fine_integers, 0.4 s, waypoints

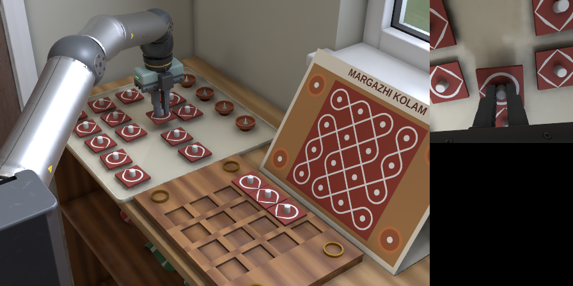R 483 -554 55, 0 0 -100, -6 -100 0, 12. Camera -678 102 851, 68 -48 -56, -58 -82 0
48267,-55371,5484,31356,-945,57,1161

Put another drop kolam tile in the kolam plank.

37290,-55850,8454,31387,-781,22,0
